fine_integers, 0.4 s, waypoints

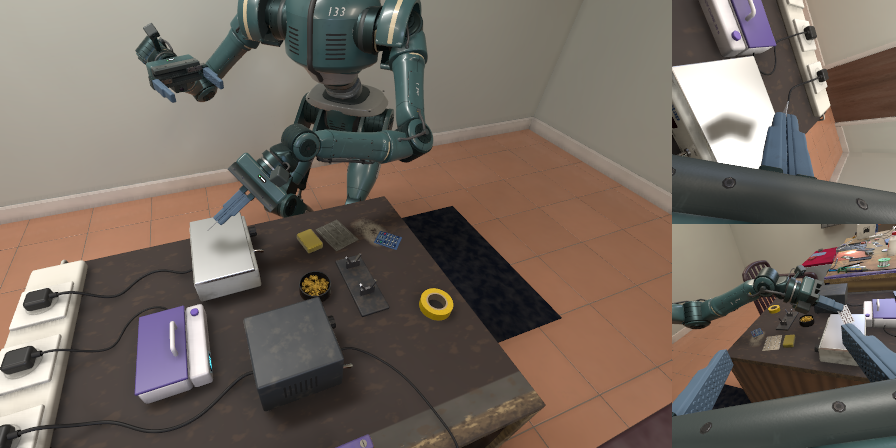R 451 -145 265, 34 92 -17, 94 -35 0, 110. L 681 81 138, 74 -44 -50, 0 -75 66, 0. Camera 1046 478 574, -68 -30 -67, -42 91 2
45084,-14458,26533,-16117,-11252,-13582,11000,68068,8090,13840,22487,3747,10009,0

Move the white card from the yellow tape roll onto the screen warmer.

45082,-14441,26535,-16115,-11252,-13581,11000,68333,8395,12108,22398,3772,10002,0
